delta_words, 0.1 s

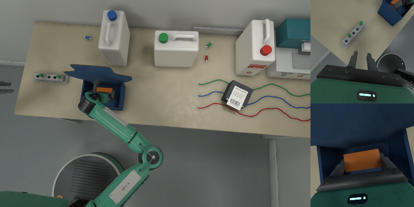R -308 1012 272, 4 87 49, 100 0 -8, 99. L -730 876 261, 45 87 22, 46 -1 -89, 29. Base. Camera 1883, -2 98 20, 100 2 0

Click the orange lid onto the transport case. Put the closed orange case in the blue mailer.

R down 6 near 1 close 14 L right 0 tipaway 0 B500500500
